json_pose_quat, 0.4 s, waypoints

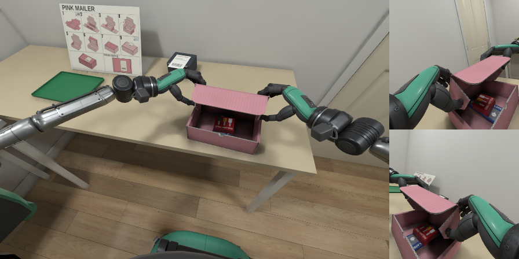R 520 -98 932, 30 64 -71, 77 27 57, 46, tips 15 17 125, 21 79 126, 4 76 125, -13 77 122, -27 79 109. L 542 101 932, 18 -68 -71, -71 41 -58, 46, tips 16 -16 125, 21 -77 125, 4 -77 126, -13 -78 122, -28 -79 110. Base. Head 12 45. Camera 133 17 1285, 60 15 -79, 20 -98 -3
{"right": {"position": [0.520, -0.098, 0.932], "rotation": [0.035, -0.469, -0.796, -0.381], "gripper": 0.046, "thumb": [0.015, 0.017, 0.125], "index": [0.021, 0.079, 0.126], "middle": [0.004, 0.076, 0.125], "ring": [-0.013, 0.077, 0.122], "little": [-0.027, 0.079, 0.109]}, "left": {"position": [0.542, 0.101, 0.932], "rotation": [0.069, 0.392, -0.837, 0.377], "gripper": 0.046, "thumb": [0.016, -0.016, 0.125], "index": [0.021, -0.077, 0.125], "middle": [0.004, -0.077, 0.126], "ring": [-0.013, -0.078, 0.122], "little": [-0.028, -0.079, 0.110]}, "base": [0.000, 0.000, 0.000], "head": [0.208, 0.787]}

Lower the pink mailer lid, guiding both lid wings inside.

{"right": {"position": [0.520, -0.097, 0.927], "rotation": [0.023, -0.462, -0.798, -0.387], "gripper": 0.044, "index": [0.021, 0.076, 0.126], "ring": [-0.013, 0.076, 0.122]}, "left": {"position": [0.541, 0.100, 0.928], "rotation": [0.058, 0.384, -0.838, 0.384], "gripper": 0.045, "thumb": [0.015, -0.016, 0.125], "index": [0.021, -0.076, 0.126], "middle": [0.004, -0.077, 0.125]}}
